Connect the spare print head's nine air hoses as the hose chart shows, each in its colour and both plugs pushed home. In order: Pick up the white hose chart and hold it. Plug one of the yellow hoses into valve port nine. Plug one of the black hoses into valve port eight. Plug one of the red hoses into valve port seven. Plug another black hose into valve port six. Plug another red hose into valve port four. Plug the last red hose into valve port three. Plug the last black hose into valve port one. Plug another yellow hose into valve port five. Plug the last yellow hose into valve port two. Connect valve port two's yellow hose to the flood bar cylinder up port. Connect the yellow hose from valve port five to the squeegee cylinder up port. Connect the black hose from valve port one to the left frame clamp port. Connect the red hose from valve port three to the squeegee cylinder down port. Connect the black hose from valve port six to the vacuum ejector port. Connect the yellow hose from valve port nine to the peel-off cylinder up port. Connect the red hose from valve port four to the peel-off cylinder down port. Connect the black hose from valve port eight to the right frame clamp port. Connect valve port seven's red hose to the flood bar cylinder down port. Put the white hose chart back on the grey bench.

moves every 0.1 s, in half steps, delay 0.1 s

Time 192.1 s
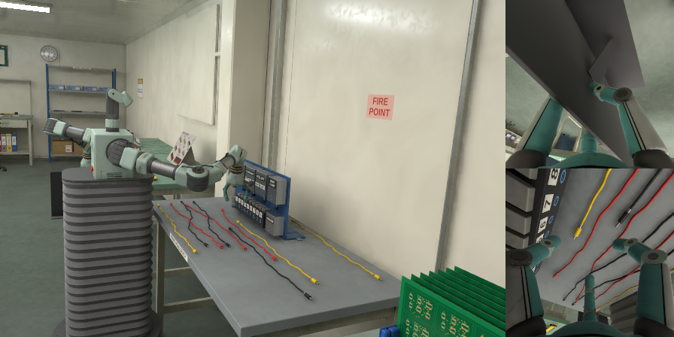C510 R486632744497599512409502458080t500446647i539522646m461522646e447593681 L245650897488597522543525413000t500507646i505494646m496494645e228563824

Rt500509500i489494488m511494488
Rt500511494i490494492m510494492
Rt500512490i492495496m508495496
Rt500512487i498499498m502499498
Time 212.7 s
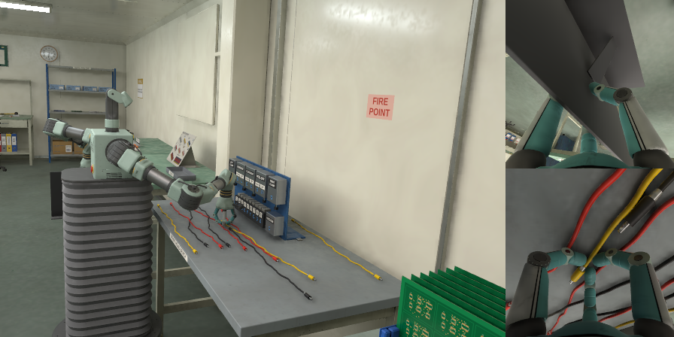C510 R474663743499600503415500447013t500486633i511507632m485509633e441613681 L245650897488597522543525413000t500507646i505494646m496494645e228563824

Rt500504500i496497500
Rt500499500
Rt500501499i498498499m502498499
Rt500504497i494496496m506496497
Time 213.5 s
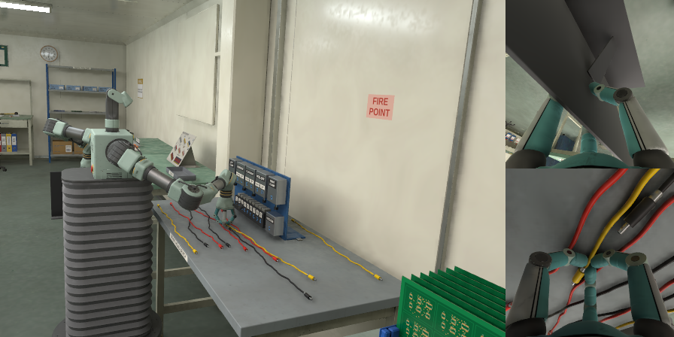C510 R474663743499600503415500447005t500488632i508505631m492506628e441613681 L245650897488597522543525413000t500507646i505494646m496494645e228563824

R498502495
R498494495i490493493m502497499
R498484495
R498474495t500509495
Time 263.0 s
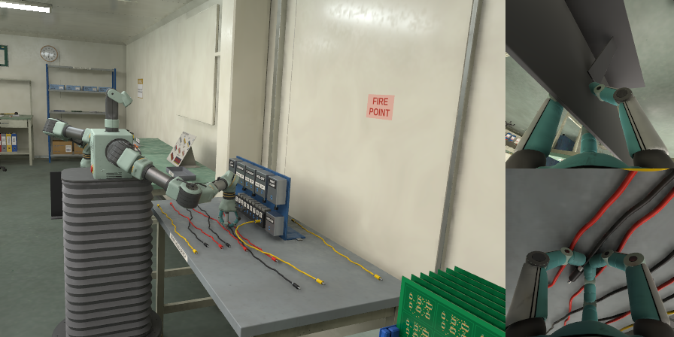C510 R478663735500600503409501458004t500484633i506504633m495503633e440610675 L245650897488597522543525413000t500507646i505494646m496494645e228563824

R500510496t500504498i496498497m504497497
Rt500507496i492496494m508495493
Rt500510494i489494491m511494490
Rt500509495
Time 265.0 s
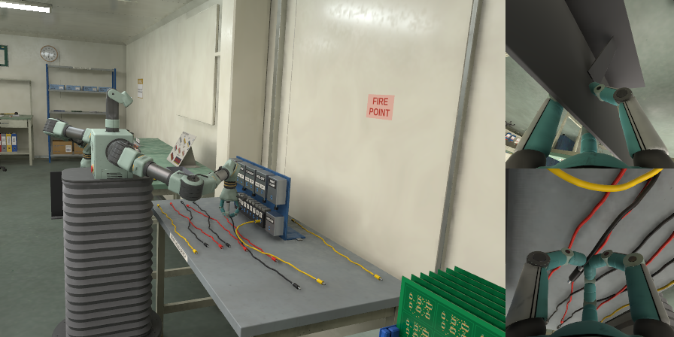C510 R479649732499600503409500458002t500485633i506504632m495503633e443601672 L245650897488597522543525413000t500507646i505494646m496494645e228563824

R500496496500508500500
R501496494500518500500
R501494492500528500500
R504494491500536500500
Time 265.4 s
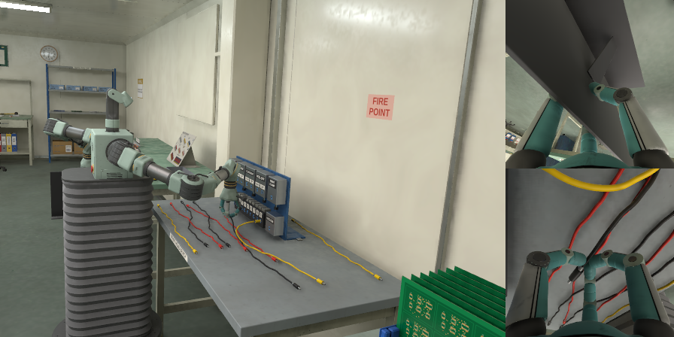C510 R479649732499600503407500464002t500485633i506504632m495503633e443600672 L245650897488597522542525413000t500507646i505494646m496494645e228563824

R504492491500540500500
R504492491500542500500
R504490491502544501500
R504492491502544501500
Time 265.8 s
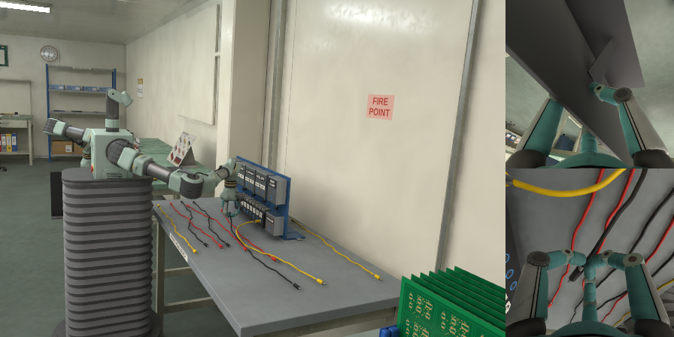C510 R480648731500600503401500483002t500485633i506504632m495503633e443598671 L245650897488597522543525413000t500507646i505494646m496494645e228563824

R504492491500544500500
R504492491500544500500
R504490491500544500500
R502492490500544500500
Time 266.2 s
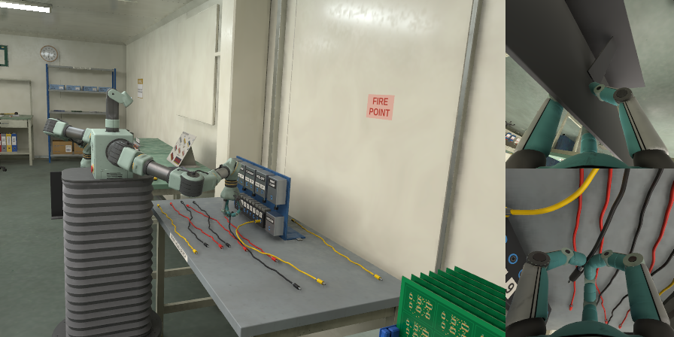C510 R481647730500600503400500510002t500485633i506504632m495503633e443596670 L245650897488597522543525413000t500507646i505494646m496494645e228563824

R501492492500544500500
R503492493500544500500
R504492491500544500500
R506492492502544501500
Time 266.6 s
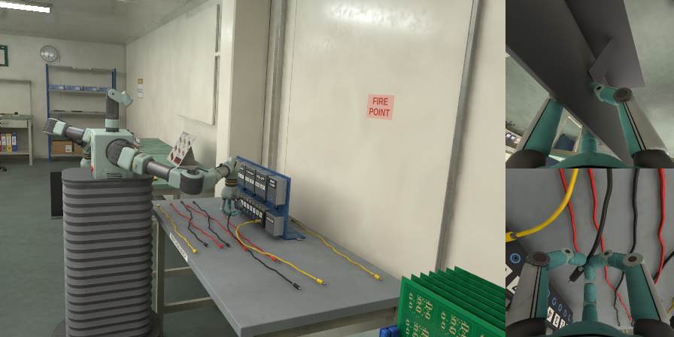C510 R481646729501600502407500536002t500485633i506504632m495503633e443594669 L245650897488597522543525413000t500507646i505494646m496494645e228563824

R506492492502544501500
R506494492500544500500
R508496493500542500500
R510496493501542498500
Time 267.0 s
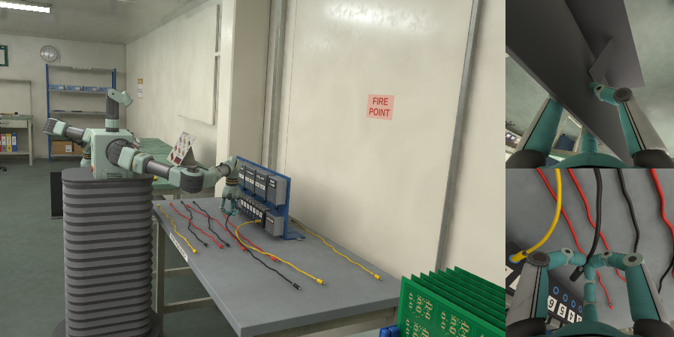C510 R482645729501600503419500559002t500485633i506504632m495503633e443592668 L245650897488597522543525413000t500507646i505494646m496494645e228563824

R511498494501544498500
R515500496500544500500
R518504499500542500500
R525510503500540500500
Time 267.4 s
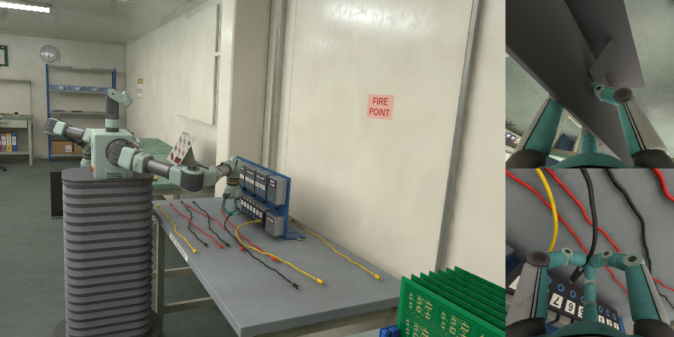C510 R485645728503600502437500578002t500485633i506504632m495503633e444591669 L245650897488597522543525413000t500507646i505494646m496494645e228563824

R535520509500530500500
R545530516500518500500
R547536517501508498500
R541532516t500505497i494496496m506496495
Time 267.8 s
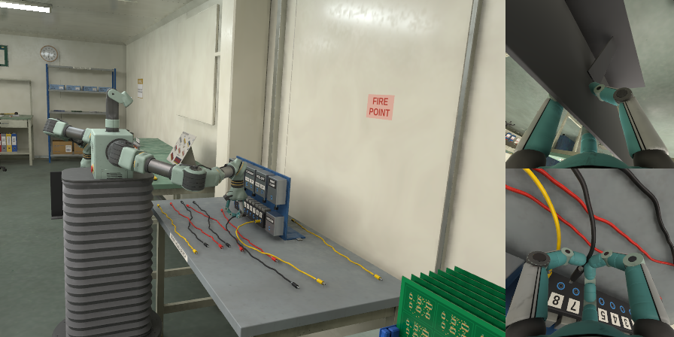C510 R490648730503600501453500588002t500485633i506504632m495503633e445592674 L245650897488597522543525413000t500507646i505494646m496494645e228563824

R526522510i493496495m507496494
Ri494497496m506496495
Rm505497496
hold
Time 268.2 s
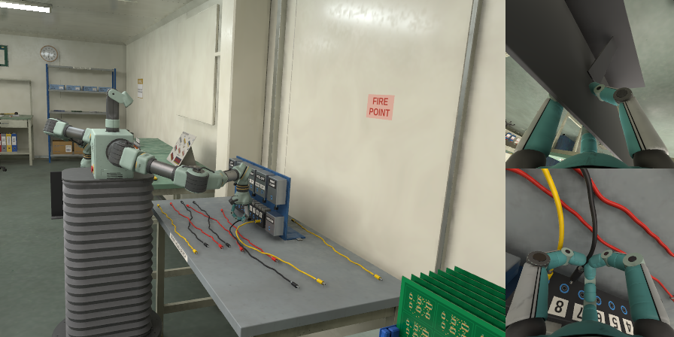C510 R496653732503600501454500589002t500485633i506504632m495503633e447594679 L245650897488597522542525413000t500507646i505494646m496494645e228563824

hold
R502498496
hold
hold
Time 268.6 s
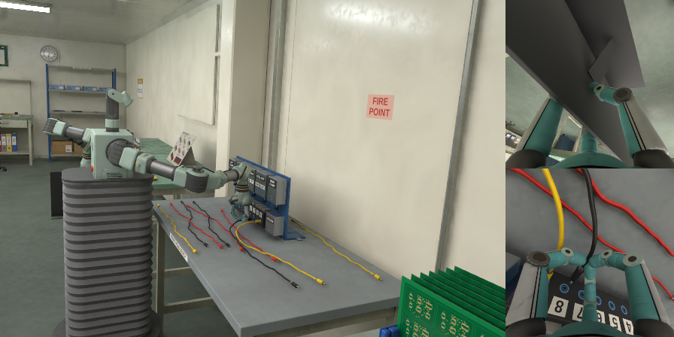C510 R496653732503600501454500589002t500485633i506504632m495503633e447595679 L245650897488597522543525413000t500507646i505494646m496494645e228563824

hold
R505496498502502501500
R511496500503504499500
R516494503503506499500
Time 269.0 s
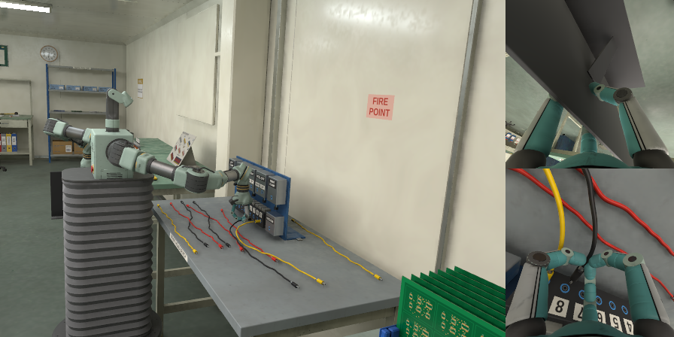C510 R496653732503600502455500589002t500485633i506504632m495503633e447594680 L245650897488597522543525413000t500507646i505494646m496494645e228563824

R518496504
R516496503501504498500
R512500503
R510500502
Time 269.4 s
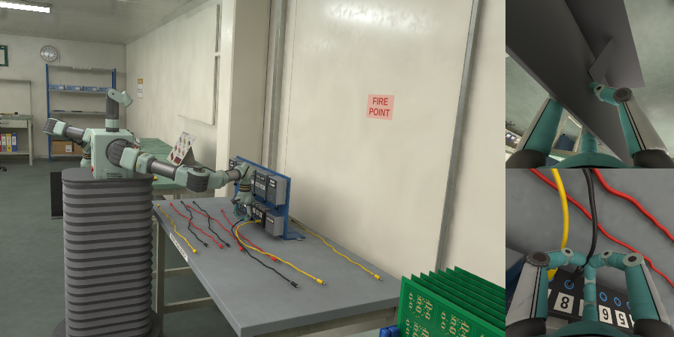C510 R499652733504600502457499590002t500485633i506504632m495503633e447594682 L245650897488597522543525413000t500507646i505494646m496494645e228563824

R507502503
R507502503
R508502501
R508500501
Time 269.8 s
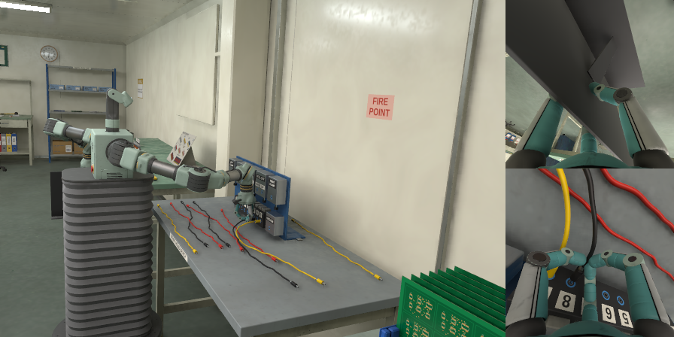C510 R501653735504600502457500590002t500485633i506504632m495503633e448595684 L245650897488597522543525413000t500507646i505494646m496494645e228563824

R507498499501500498500m506496495
R507496499503500493500i493496495m507495494
R507496499507500485500t500507496i492495494m508495493
R507498499508500482500i491495493m509494492
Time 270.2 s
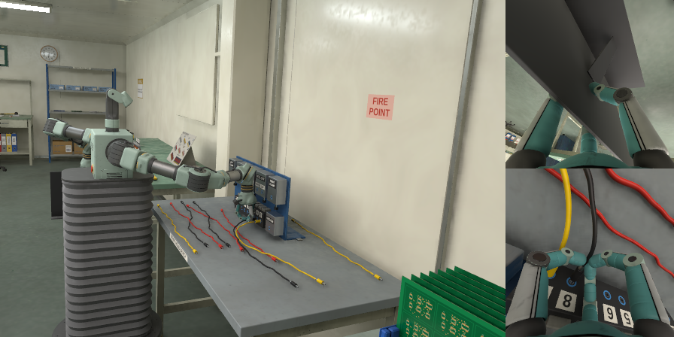C510 R502653735506600503457500590002t500485633i506504632m496503633e448595684 L245650897488597522543525413000t500507646i505494646m496494645e228563824

R506496501511500481500t500508495i490494492m510494491
R506496501508500486500t500509494i489494491m511493490
Rm511493491
hold
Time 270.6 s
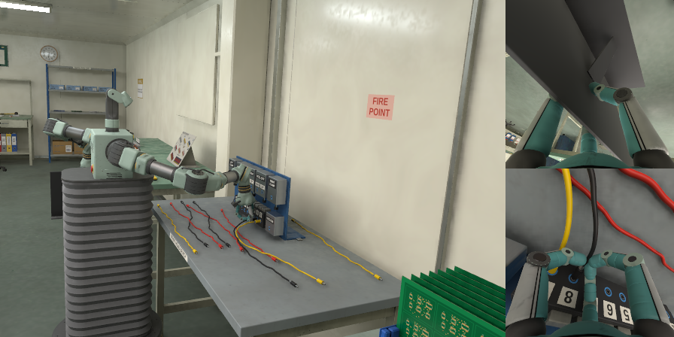C510 R503653735515599507457500590002t500486633i506504632m496503633e446597679 L245650897488597522543525413000t500507646i505494646m496494645e228563824

R503498499
hold
hold
R504498500507500485500t500513491i483490485m516490484
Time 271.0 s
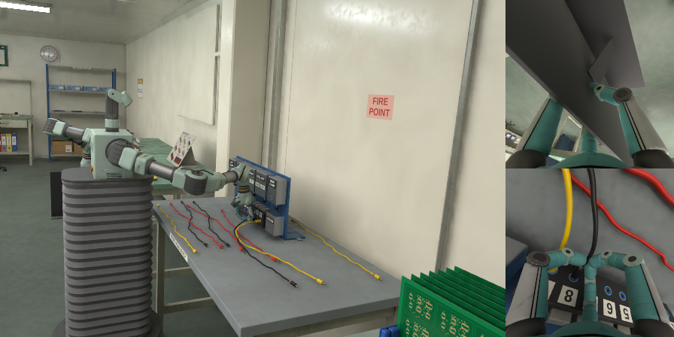C510 R503653735517598508457500590002t500486633i506504632m496503633e446597678 L245650897488597522543525413000t500507646i505494646m496494645e228563824

R504498500512500473500t500518487i478487478m521487477
R505498498516500464500t500518486i478487477m522486476e471532443
R504496500519500463500
R508496501515500472500i477487477
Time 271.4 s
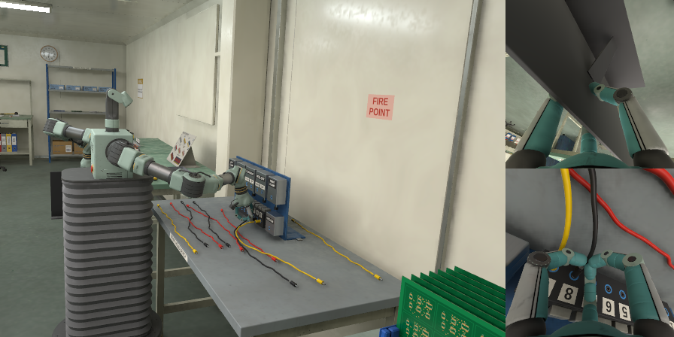C510 R503653735531594514457500590001t500487632i506503632m496503632e442601670 L245650897488597523543525413000t500507646i505494646m496494645e228563824

R512496503
R514496504
R516496507t500518487
R518496508
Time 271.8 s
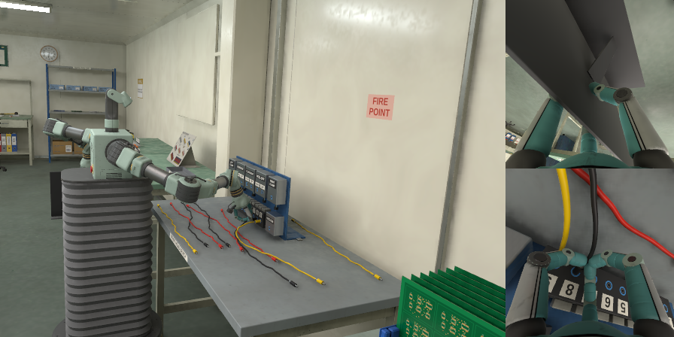C510 R504653736539590518457500590001t500487632i506504632m496503632e440603668 L245650897488597523543525413000t500507646i505494646m496494645e228563824

R518494508
R519494506
hold
hold
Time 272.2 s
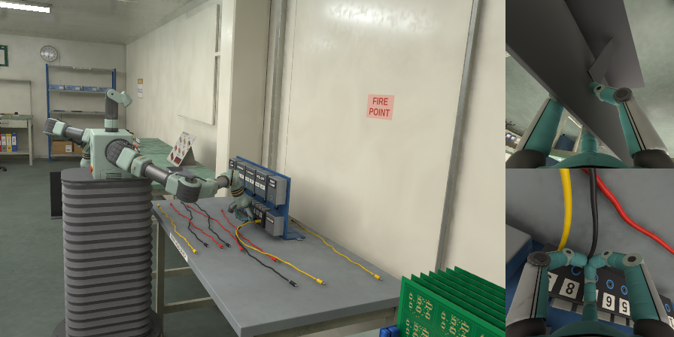C510 R505653736539590518457500591001t500487632i506504632m496503632e441603669 L245650897488597523543525413000t500507646i505494646m496494645e228563824

hold
hold
R515498505
R517498506
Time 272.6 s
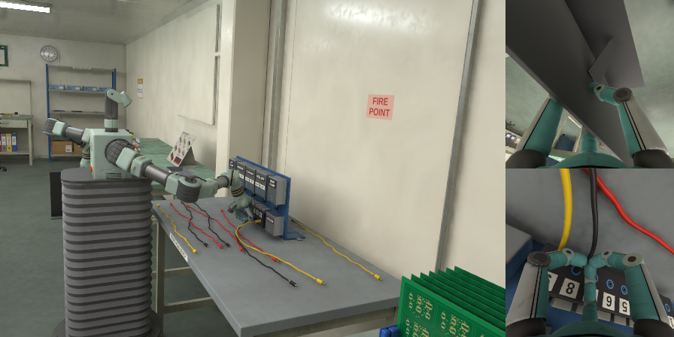C510 R505653736539590518457500590001t500487632i506504632m496503632e441603669 L245650897488597523543525413000t500507646i505494646m496494645e228563824

R517500510
R518500513
R518498514
R518494513
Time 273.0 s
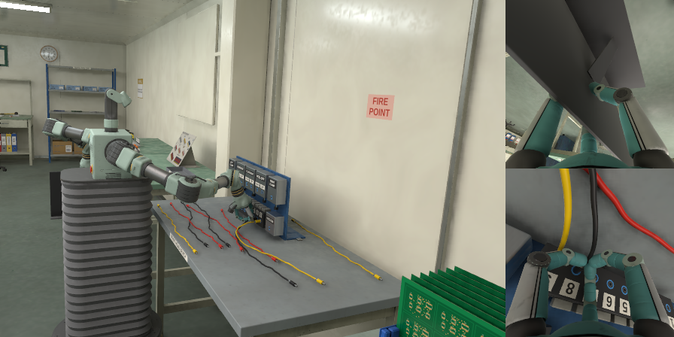C510 R505653737539590518458500591001t500487632i506504632m496503632e441603670 L245650897488597523543525413000t500507646i505494646m496494645e228563824

R519492511
R520490509
R519490506
R521492503
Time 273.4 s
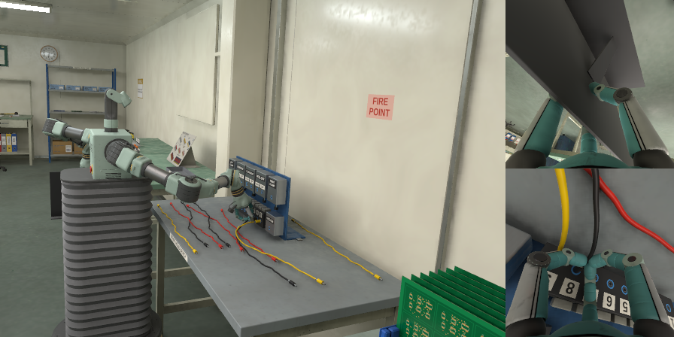C510 R505653737539590518458500591001t500487632i506503632m497503632e441603670 L245650897488597523543525413000t500507646i505494646m496494645e228563825

R523494502
R523496502
R523500504
R522502505t500515489i479488481m519488481
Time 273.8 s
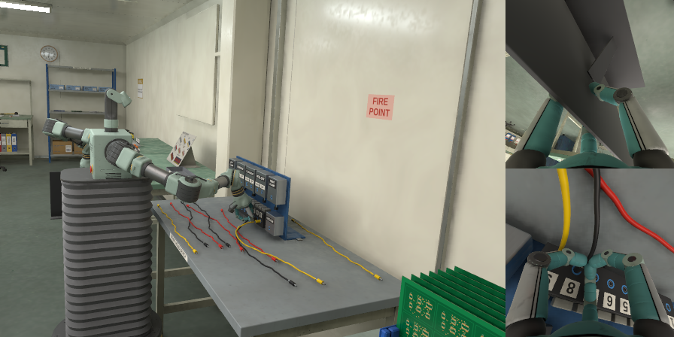C510 R505653736539590518458500591001t500487632i506504632m497503632e441603670 L244650897488597523543525413000t500507646i505494646m496494645e228563824

R521504507t500513492i482490485m516489485
R520504509t500511493i485491488m513491488
R520500509t500508496i488493492m510493492
R520496509t500506498i491495495m507495495
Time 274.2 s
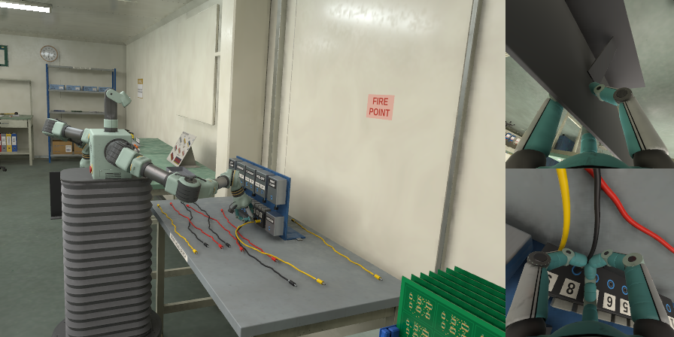C510 R505653736540590518458500591001t500487632i507504632m497503632e441603670 L244650897488597523543525413000t500507646i505494646m496494645e228563824

Rt500504499i494497497m504497497
R518496508
Rt500505498i493496496m505495496
Rt500505497i491496495m505495495
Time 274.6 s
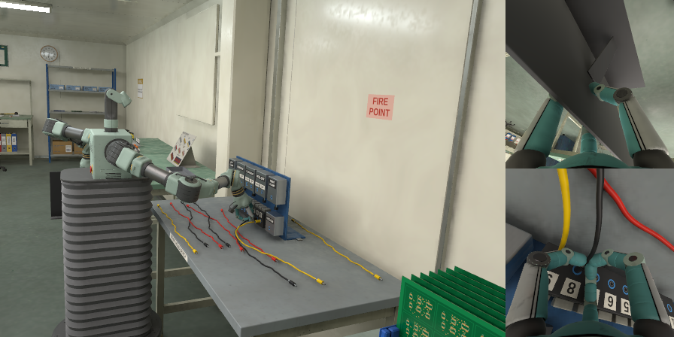C510 R506653736540590518458500591002t500486632i508503633m497504632e441603670 L245650897488597523543525413000t500507646i505494646m496494645e228563825

Rt500506497i490496494m506494495
Ri489496494
Rt500508496i488496493m507493494
R509500504t500506497i490497494m505495495
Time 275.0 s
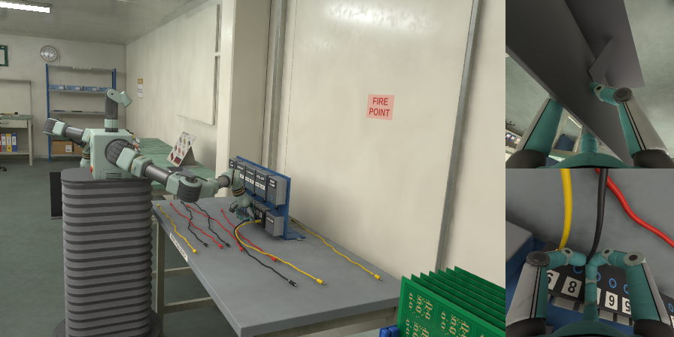C510 R506652737540590518458500591003t500485632i509502633m498504632e441603670 L245650897488597523543525413000t500507646i505494646m496494645e228563824

R504498500t500502498i497501497m497499498
R503498499t500496500i505506500m488504501
Rt500495500i508507500m485506501
Rt500495501i508507500m485506502
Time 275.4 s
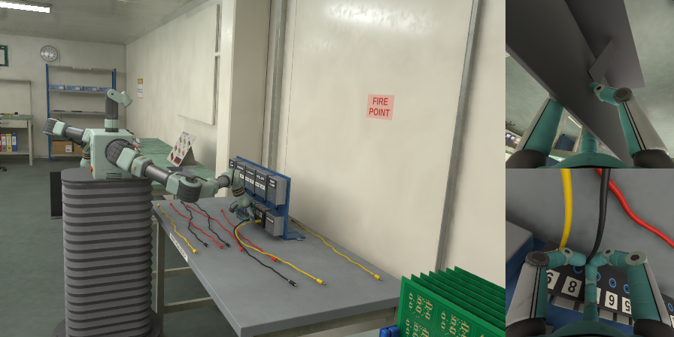C510 R506652737540590519458500591009t500484632i511506632m493506631e441602669 L245650897488597522543525413000t500507646i505494646m496494645e228563824

Rt500495501i505503500m485506502
R503500497499500502500m486505502
Rt500496501m487504503
Rm488503503
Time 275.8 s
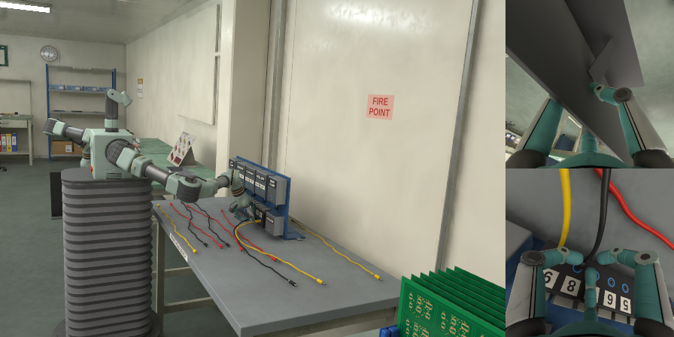C510 R506652737540589519457500590022t500480632i517510632m486510630e441603669 L245650897488597523543525413000t500507646i505494646m496494645e228563824

Rt500497502m489502504
Rm489502504
R507496499
R500482496m490501503
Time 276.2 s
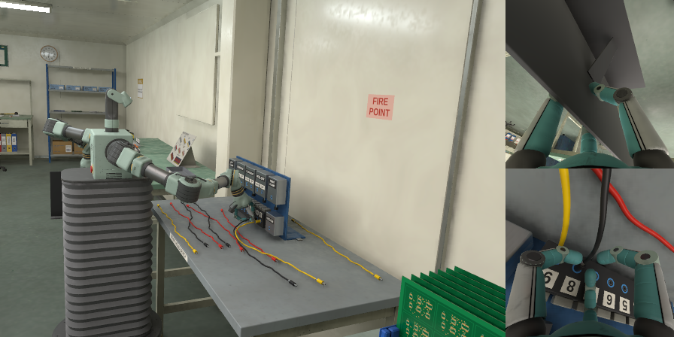C510 R505652737540589519456501590025t500479632i517510632m483511632e441603669 L245650897488597523543525413000t500507646i505494646m496494645e228563824

R491466491t500493501i504502500m486503502
R474450484499502508500m486503502
R456442476497502512500t500498499
R431436469493500516500i502501500
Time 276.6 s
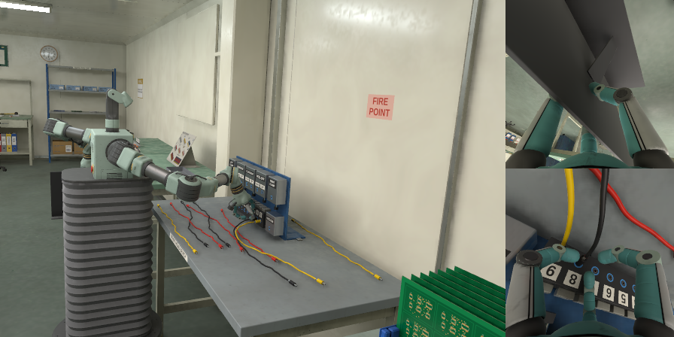C510 R504648736539590519457500590036t500474634i520511632m474513634e441600667 L245650897488597522543525413000t500507646i505494646m496494645e228563824

R412436467490496522500t500502499m506499499
R404444483488484521500t500501500m509498498
R405458506489472519500m509498498
R419472529491462516500
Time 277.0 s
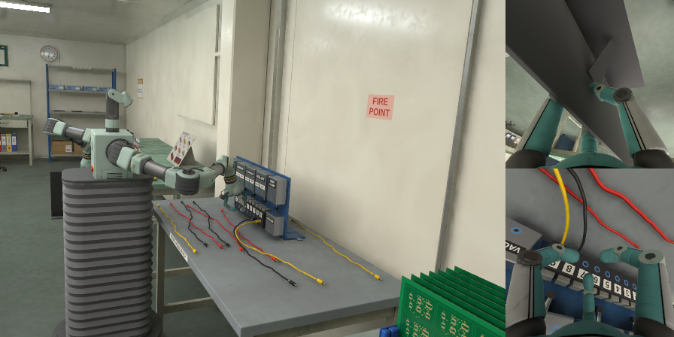C510 R491638732530594515454500589037t500475632i522512632m473514634e440592661 L245650897488597522543525413000t500507646i505494646m496494645e228563824

R432484544494458513500
R444492556496456509500
R450494558496456505500
R455494561496456505500
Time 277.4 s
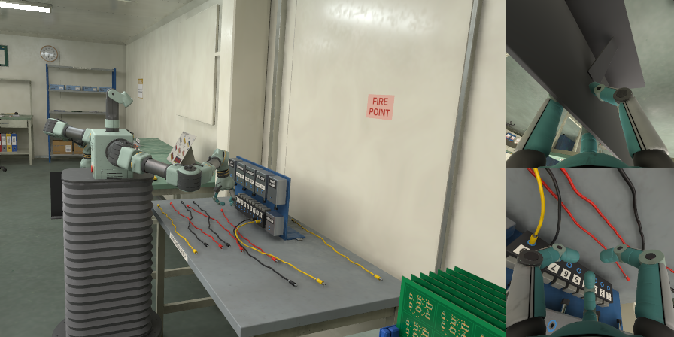C510 R478634739519597516435500576034t500475633i522512632m478512633e442590664 L245650897488597522543525413000t500507646i505494646m496494645e228563824

R458494560496456505500
R461496562496458505500
R464496565497458503500
R468496567497456503500
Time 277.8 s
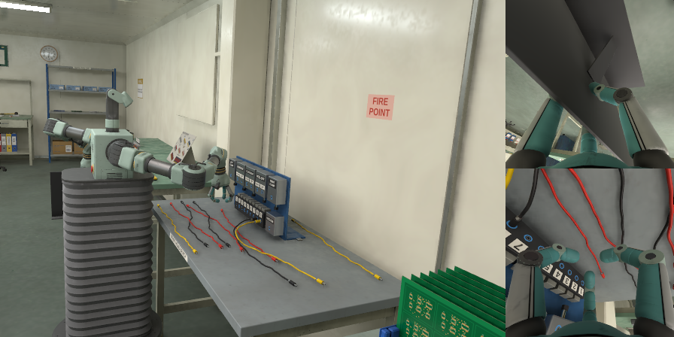C510 R469634751511598518416500554034t500475633i522512632m478512633e446590675 L245650897488597522542525413000t500507646i505494646m496494645e228563824

R470494567497456503500
R473494569495456502500
R477494571495458502500
R484494574495458502500
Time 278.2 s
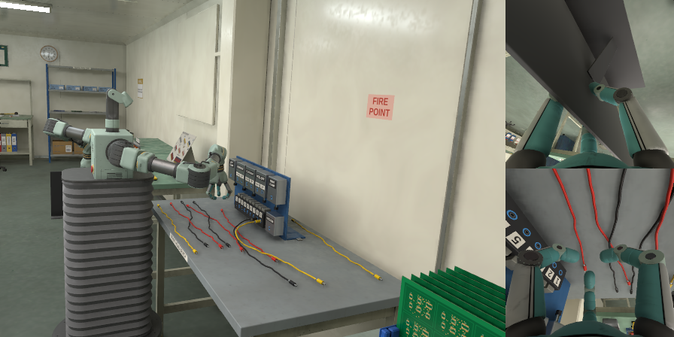C510 R465633762506598517406500533034t500475633i522512632m478512633e449590684 L245650897488597522543525413000t500507646i505494646m496494645e228563824

R490494577495458502500
R499494581496456500500
R504494583496456500500
R509494583496458498500
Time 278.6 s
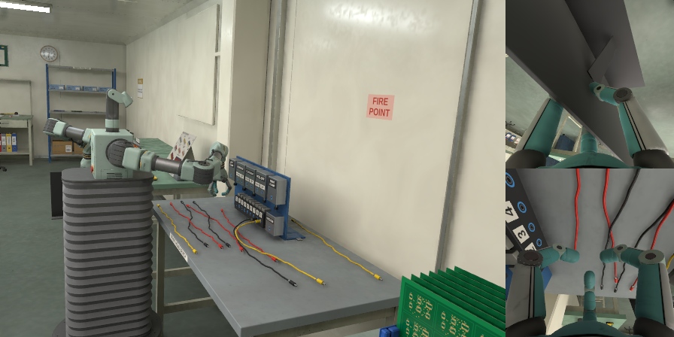C510 R463633776500599514400499508034t500475633i522512632m478512633e451589699 L245650897488597522543525413000t500507646i505494646m496494645e228563824

R509494577496462498500e493502598
R509496563496468498500e490504585
R507496547496476498500
R503498528498486499500
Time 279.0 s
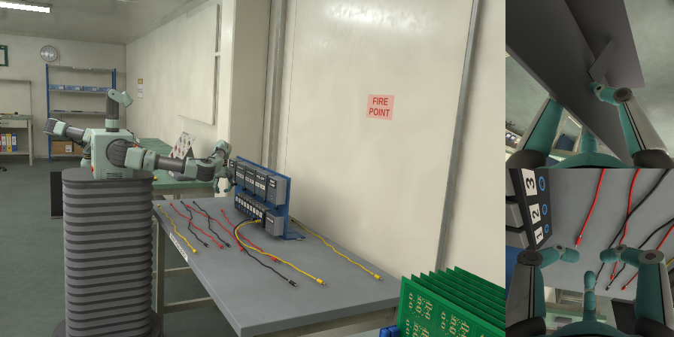C510 R464632790497599511401499485034t500475633i522512632m478512633e450589716 L245650897488597522543525413000t500507646i505494646m496494645e228563824

R501496512
hold
hold
hold
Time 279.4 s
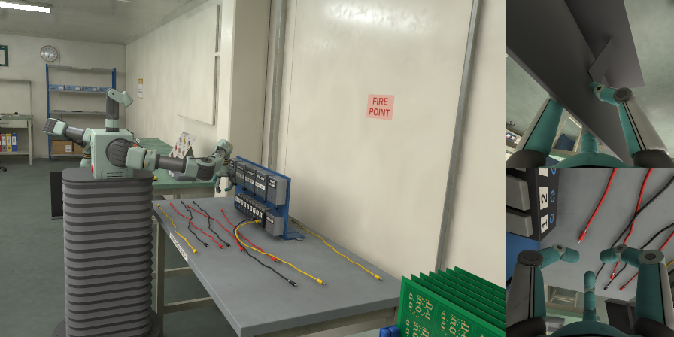C510 R465632793497599510402499479034t500475633i522512632m478512633e449589721 L245650897488597522543525413000t500507646i505494646m496494645e228563824

hold
hold
hold
hold
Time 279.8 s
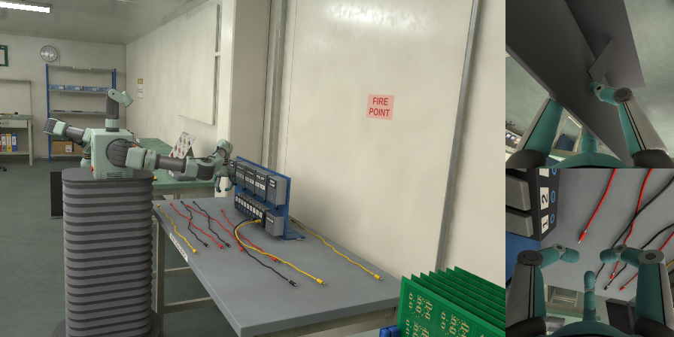C510 R465632793497599510402499479034t500475633i522512632m478512633e449589721 L245650897488597522543525413000t500507646i505494646m496494645e228563824

R500496496
hold
hold
R501516494503498499500
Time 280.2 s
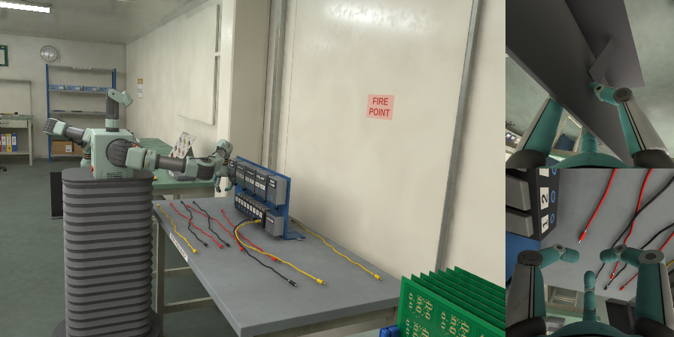C510 R465632793497599510402499479034t500475633i522512632m478512633e449589721 L245650897488597522543525413000t500507646i505494646m496494645e228563824

R502540495
R505572494
R507590494503498499500
R507604494
